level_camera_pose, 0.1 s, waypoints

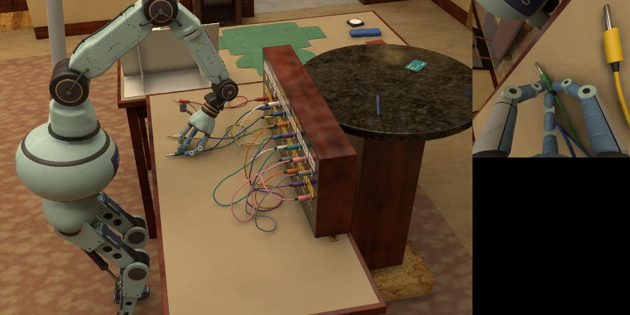R -220 1072 1545, -57 75 -33, 64 66 38, 12, tips 0 -16 147, 12 3 145, -12 3 145. Base. Camera 1085, -2 58 81, 100 4 0
R445768636443575467564566538012t500500500i500500500m500500500 B500500500

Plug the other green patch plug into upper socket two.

R446766636443574466564567538023i505511504m495511504
